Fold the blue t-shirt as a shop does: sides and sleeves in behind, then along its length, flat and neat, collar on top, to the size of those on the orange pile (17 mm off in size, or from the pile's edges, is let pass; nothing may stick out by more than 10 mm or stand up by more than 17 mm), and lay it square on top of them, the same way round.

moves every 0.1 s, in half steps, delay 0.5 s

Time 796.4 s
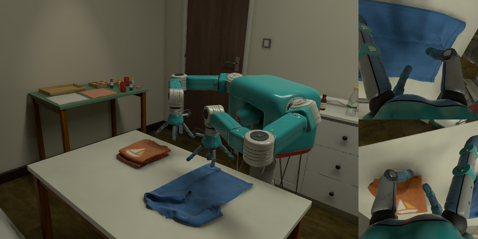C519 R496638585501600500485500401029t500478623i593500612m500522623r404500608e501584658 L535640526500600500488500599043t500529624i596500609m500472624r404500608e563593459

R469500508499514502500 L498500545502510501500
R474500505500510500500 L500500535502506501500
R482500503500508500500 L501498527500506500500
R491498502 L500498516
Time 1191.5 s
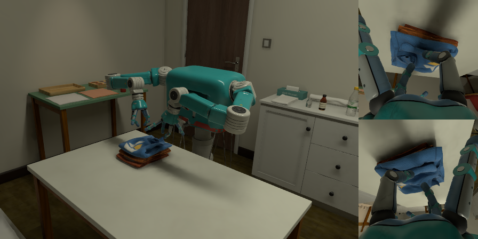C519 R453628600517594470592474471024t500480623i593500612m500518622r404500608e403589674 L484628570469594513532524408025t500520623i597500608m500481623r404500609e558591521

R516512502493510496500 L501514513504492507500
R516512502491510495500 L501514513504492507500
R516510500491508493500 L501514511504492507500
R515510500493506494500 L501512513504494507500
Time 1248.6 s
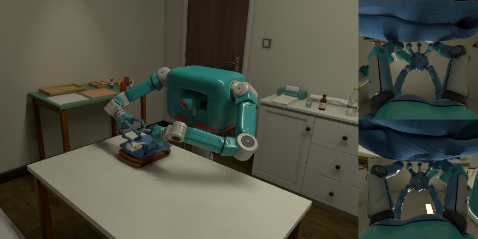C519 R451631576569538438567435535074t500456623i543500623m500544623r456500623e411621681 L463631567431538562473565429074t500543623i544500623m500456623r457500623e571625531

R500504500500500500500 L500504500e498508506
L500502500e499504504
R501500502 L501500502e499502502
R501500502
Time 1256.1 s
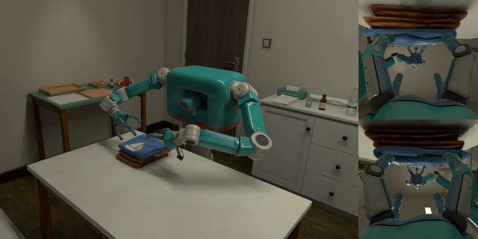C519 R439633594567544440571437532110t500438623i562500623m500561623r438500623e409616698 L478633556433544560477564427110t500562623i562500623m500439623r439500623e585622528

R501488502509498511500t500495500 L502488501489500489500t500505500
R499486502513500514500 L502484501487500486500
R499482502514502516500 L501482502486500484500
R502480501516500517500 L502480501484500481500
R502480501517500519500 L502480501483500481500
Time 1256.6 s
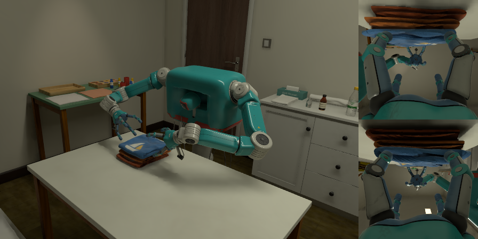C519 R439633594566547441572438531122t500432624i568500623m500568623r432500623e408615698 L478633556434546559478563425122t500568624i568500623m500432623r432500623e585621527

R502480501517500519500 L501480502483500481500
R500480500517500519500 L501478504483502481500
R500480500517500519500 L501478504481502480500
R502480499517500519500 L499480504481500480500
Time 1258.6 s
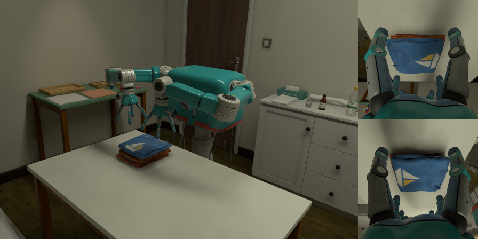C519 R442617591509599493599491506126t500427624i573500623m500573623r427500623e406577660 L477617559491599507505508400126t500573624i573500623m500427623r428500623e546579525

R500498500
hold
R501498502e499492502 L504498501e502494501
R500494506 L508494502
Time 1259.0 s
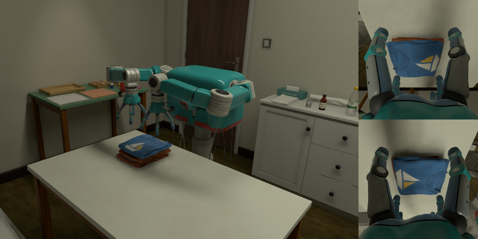C519 R443616591501600500600499507126t500427624i573500623m500573623r427500623e409574655 L476616560500600500506500400126t500573624i573500623m500427623r428500623e540575528

R503492513 L513492504
R500492521 L520492502
R499484527500502500500 L525484501
R499480533 L531480502
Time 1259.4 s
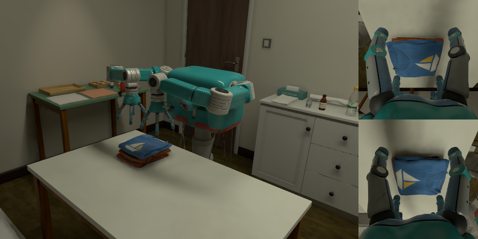C519 R443616590500600500600500507126t500427624i573500623m500573623r427500623e409573654 L476616560499600500506500400126t500573624i573500623m500427623r428500623e540574528

R500478537 L536478504
R499478539e492496514 L538476504e530476490
R499476541e489488532 L543474504e536462489
R498474545 L545474504
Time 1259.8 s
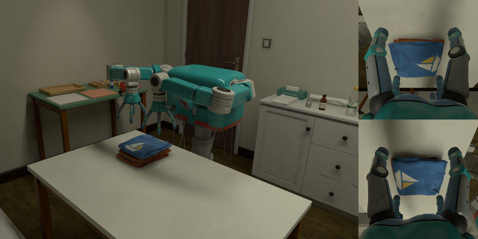C519 R443615592500600500600500507126t500427624i573500623m500573623r427500623e408571656 L478615560499600500506500400126t500573624i573500623m500427623r428500623e542573527

R500472546 L545474504501500498500
R499478541 L541476503
R498480537 L537478502
R499480533 L532480503
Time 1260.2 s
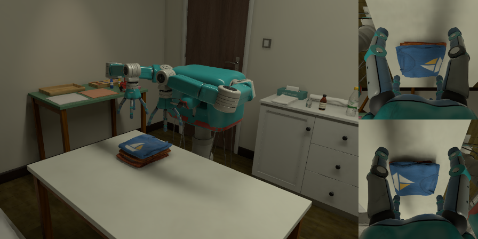C519 R443611600500600500600500506126t500427624i573500623m500573623r427500623e406570662 L486611560499600499506500400126t500573624i573500623m500427623r428500623e548570525

R500482529 L526482503
R500488523 L520486503
R498490514 L514490502
R500494508 L508494500
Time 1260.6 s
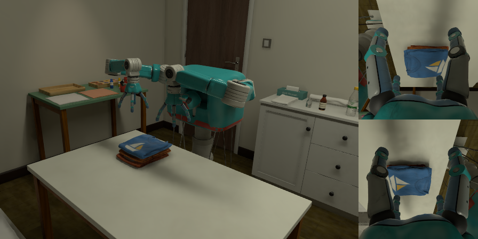C519 R442606610500600500600500506126t500427624i573500623m500573623r427500623e404567671 L495606561500600500506500400126t500573624i573500623m500427623r428500623e555565522

hold
L501498502
R502496501500502500500
hold
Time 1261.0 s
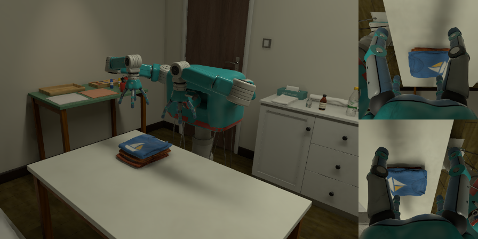C519 R441603616500600500600500506126t500427624i573500623m500573623r427500623e403565676 L501602561500600500506500400126t500573624i573500623m500427623r428500623e560563521

hold
hold
hold
hold
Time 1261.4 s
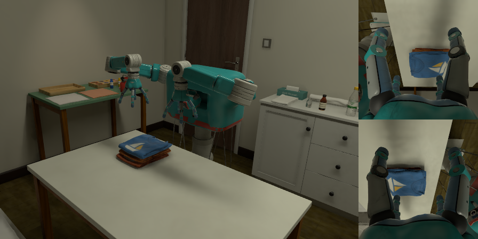C519 R441602617500600500600500506126t500427624i573500623m500573623r427500623e403565677 L502602561500600500506500400126t500573624i573500623m500427623r428500623e561562521

hold
hold
hold
hold
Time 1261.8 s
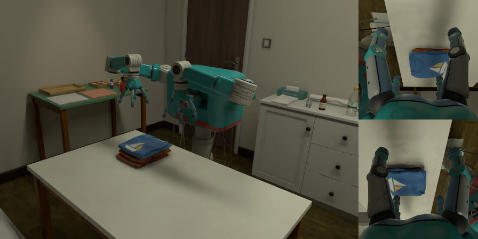C519 R441602617500600500600500505126t500427624i573500623m500573623r427500623e403564677 L502602561500600500506500400126t500573624i573500623m500427623r428500623e561563521

hold
hold
hold
hold
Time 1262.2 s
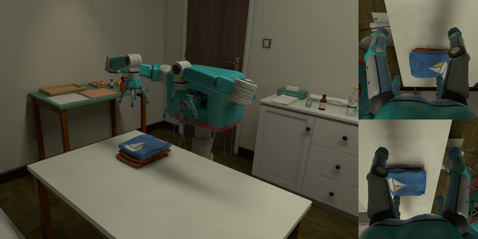C519 R441602617500600500600500505126t500427624i573500623m500573623r427500623e403564677 L502602561500600500506500400126t500573624i573500623m500427623r428500623e561563521

done
